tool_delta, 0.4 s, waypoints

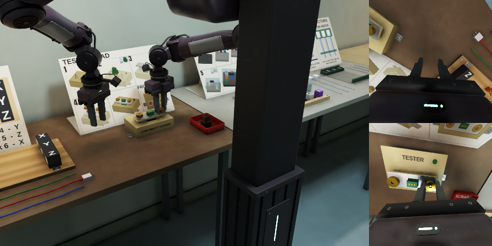R -99 522 1199, 0 100 0, 70 0 71, 24. L -298 486 1024, 1 100 0, -40 1 -92, 38. Base. Camera 602, -1 44 90, 100 1 0

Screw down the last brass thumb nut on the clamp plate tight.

R500500500500500551491 L500500500 B500500500
